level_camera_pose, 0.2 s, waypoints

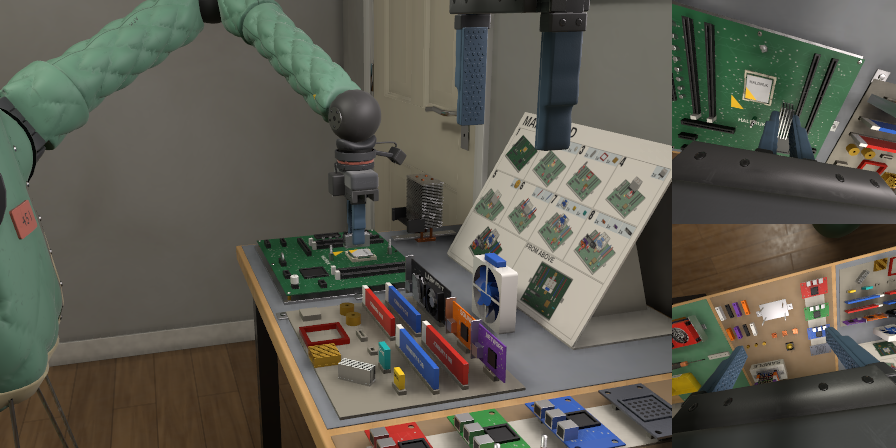R 122 72 513, 0 100 0, -26 0 97, 110. L 29 366 1194, 0 100 0, 27 0 -96, 15. Base. Camera 435, -1 28 96, 100 2 0
R530518378500600500474500597110 L507591549500600500527500404015 B500500500

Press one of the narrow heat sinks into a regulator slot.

R531518378500600500474500597110 L508592563501600500527500404000 B499500500
